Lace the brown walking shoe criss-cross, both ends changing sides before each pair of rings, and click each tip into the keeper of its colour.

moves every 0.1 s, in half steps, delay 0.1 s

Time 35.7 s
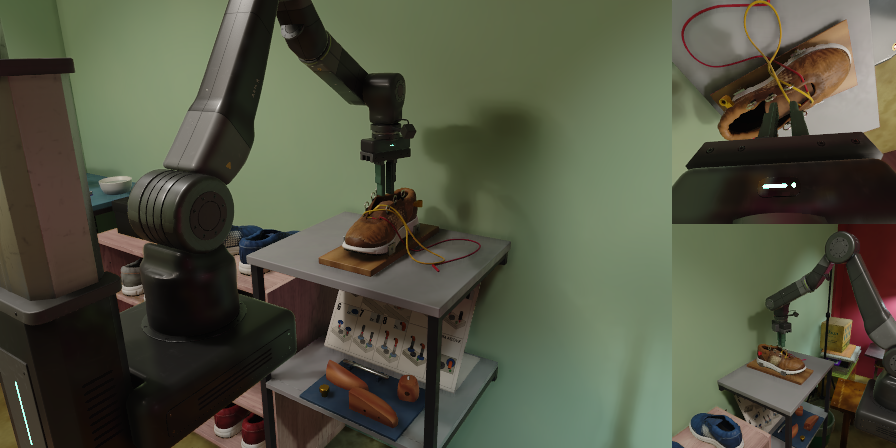C518 R527576543500600499416500445016e473463491

hold
hold
R494504497504476496497
R488510495508452491497
R484514496511438488500
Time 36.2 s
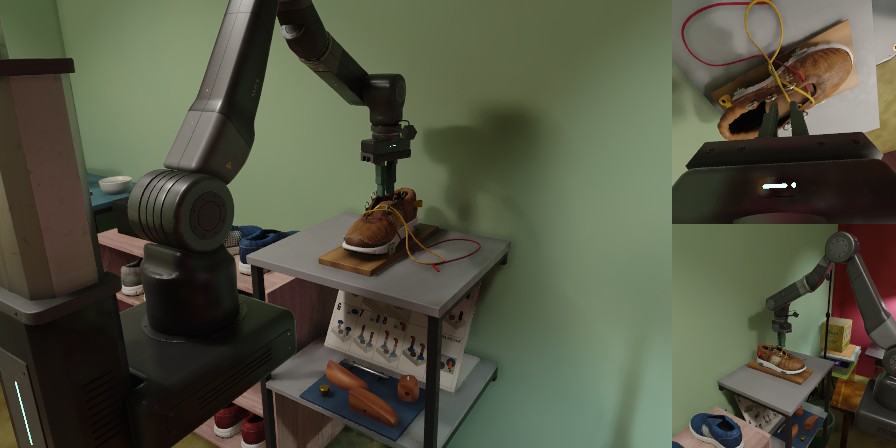C518 R527577543501600501420501440016e473463490

R483516498512434490500
R487518499511450494500
R493522499507470495500
R499524501504486498500
R499520501501496499487
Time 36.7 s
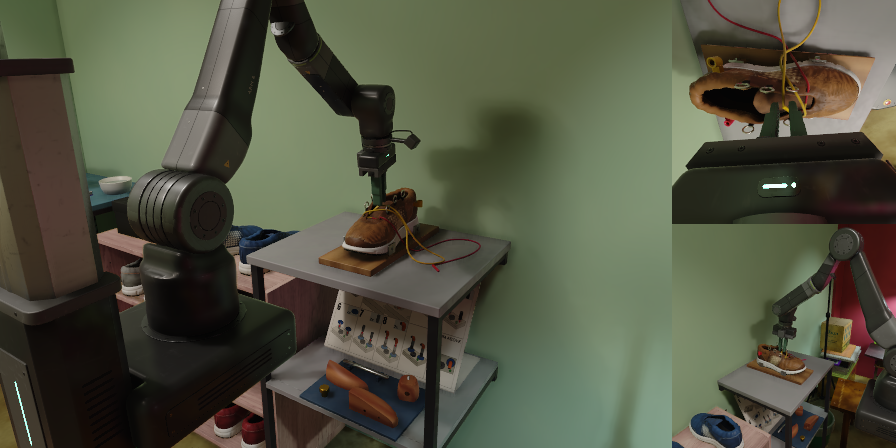C518 R524582542506599512457513411013e471461488

R500510500500500500500
R499502499
hold
hold
hold
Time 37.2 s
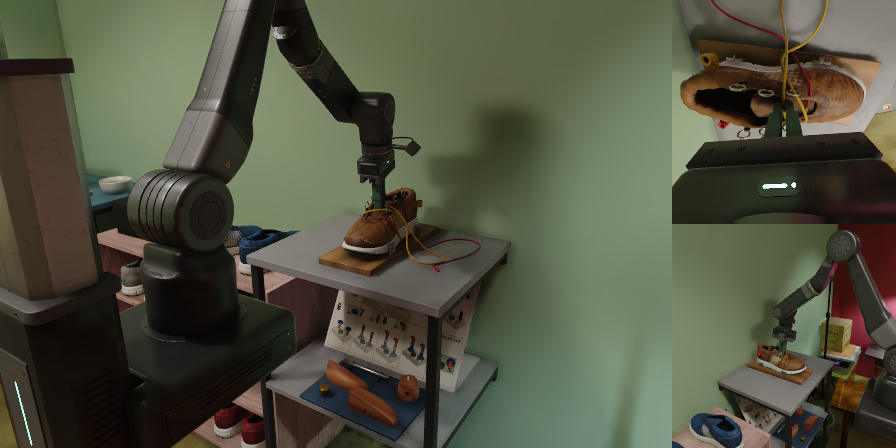C518 R524585543506599513459514410005e472462490

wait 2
R501498499
R507490498
R514480497
R515474495
R514470497496500502500
